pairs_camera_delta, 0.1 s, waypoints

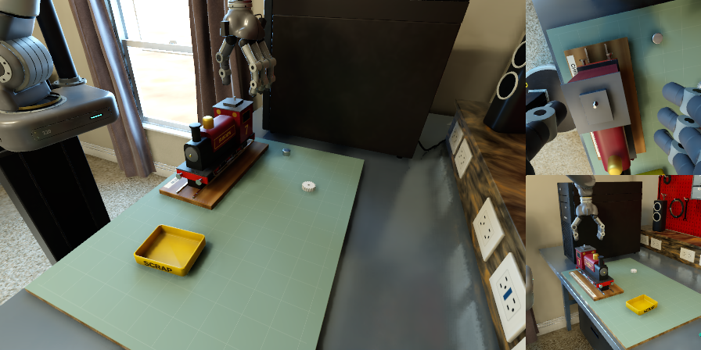R -56 -262 772, 0 83 55, 78 34 -52, 103, tips 0 -65 176, 30 62 178, 0 61 178, -30 62 178. Base. Camera 456, 2 -83 -55

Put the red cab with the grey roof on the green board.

position x=-25 y=+4 z=+3 rotation rx=+0.2 ry=-12.6 rz=-7.2 grip=+2 thumb thumb_x=+0 thumb_y=+0 thumb_z=-1 index index_x=+0 index_y=+2 index_z=+0 middle middle_x=+0 middle_y=+2 middle_z=+0 ring ring_x=+0 ring_y=+2 ring_z=+0 | base forward=+0 left=+0 turn_left=+0.0
